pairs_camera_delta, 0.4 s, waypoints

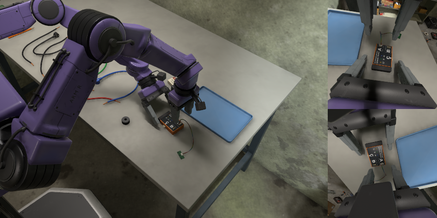R 61 18 1010, -3 64 77, 76 -49 44, 51. L 7 20 1073, 49 86 13, -76 49 -43, 84. Camera 1666, 2 -64 -77

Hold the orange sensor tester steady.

R: position x=-1 y=+1 z=+0 | L: position x=+1 y=+4 z=+4 rotation rx=+0.1 ry=+0.0 rz=-0.1
